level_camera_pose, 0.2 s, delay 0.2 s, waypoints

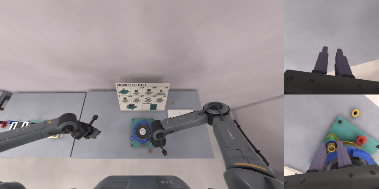R 90 794 -28, 0 100 0, -74 0 -67, 26. L -326 743 21, 0 100 0, 87 0 -50, 20. Base. Head 0 67. Camera 901, 0 92 39, 100 0 0
R522698243500600500426500433026 L418686255500600500587500450020 B500500500 E500500

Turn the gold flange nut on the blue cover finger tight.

R523698243500600500502500400026 L419686255500600500587500450020
